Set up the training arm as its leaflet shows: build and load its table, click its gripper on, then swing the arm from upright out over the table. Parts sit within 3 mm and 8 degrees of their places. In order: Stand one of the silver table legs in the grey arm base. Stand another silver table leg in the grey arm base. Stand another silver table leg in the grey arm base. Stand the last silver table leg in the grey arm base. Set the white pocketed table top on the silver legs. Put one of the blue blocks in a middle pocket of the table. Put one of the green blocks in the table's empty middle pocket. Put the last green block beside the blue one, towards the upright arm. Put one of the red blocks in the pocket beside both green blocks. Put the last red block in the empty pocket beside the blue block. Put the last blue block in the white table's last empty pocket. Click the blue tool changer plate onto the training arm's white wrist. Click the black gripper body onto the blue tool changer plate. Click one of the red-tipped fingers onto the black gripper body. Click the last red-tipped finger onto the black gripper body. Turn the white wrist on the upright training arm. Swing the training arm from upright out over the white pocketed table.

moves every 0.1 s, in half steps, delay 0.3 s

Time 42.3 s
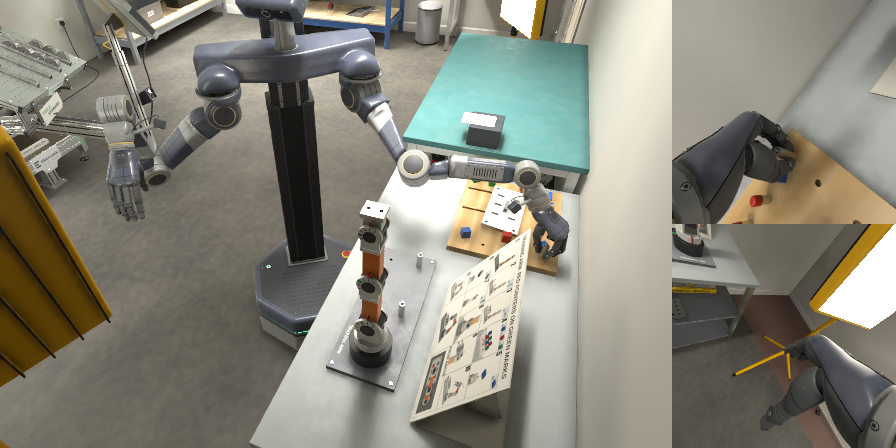C542 R362680476500600500518500402096t515488623i521606624m504606625r487607622l472604602e345696537 L636733471500600500430500571008t515465624i523443626m506441626r490460561l479461556e546687514

L474452503500496500500m500506498r500499498
L450446505500490500500e448500471
L426448504500484500500t501492498l500499499
L411454505501482502500t501491497i499503498m500506497r499499499l500499499
L404460506501480502500r499499499l500499499
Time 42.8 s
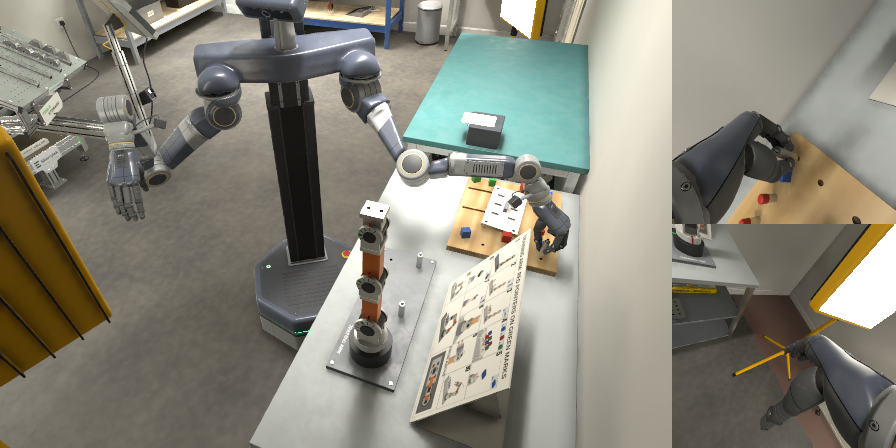C542 R363680476500600500518500402096t515488623i521606624m504606625r487607622l472604602e345696537 L634726471500600500429501570008t515466624i524444626m506441626r490459558l479459553e544686512

L401464506501480502500l500500499
L401466506501480502500t500491498r500499499e412516494
L401468506501480502500e415512500
L400474507501478502500e415514507
L400480507501478502500
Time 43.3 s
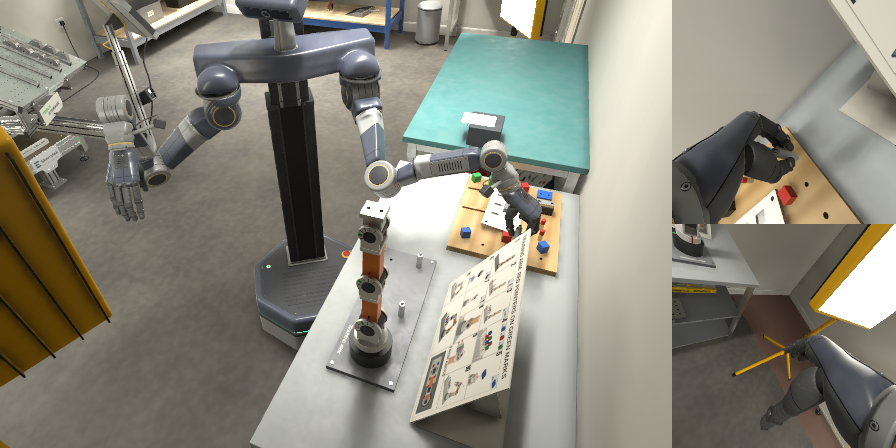C542 R362680476500600500518500402096t515488623i521606624m504606625r487607622l472604602e345696537 L611714472501600499418501557008t516466624i524444625m507441626r490458557l478458552e521691506

L399488505501478502500
L397496507501478502500
L397504507501478502500
L397510507501478502500e429520543
L399516505501478502500e433520547
